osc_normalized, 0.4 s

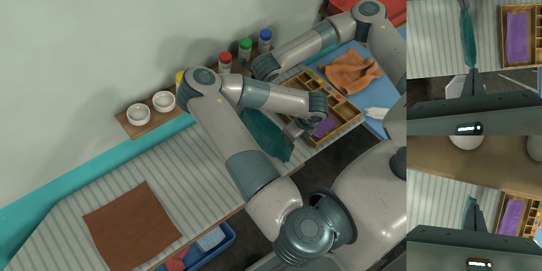R 602 -62 176, 22 -8 -97, 11 -99 11, 2. L 411 -83 175, 22 -7 -97, 11 -99 10, 2. Base. Camera -69 592 1312, 47 -32 -82, -54 -84 2

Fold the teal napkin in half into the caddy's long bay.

[-0.002, -0.008, 0.001, 0.004, 0.000, 0.000, 0.98, -0.002, -0.008, 0.001, 0.004, 0.000, 0.000, 0.99, 0.100, -0.452, -0.078]
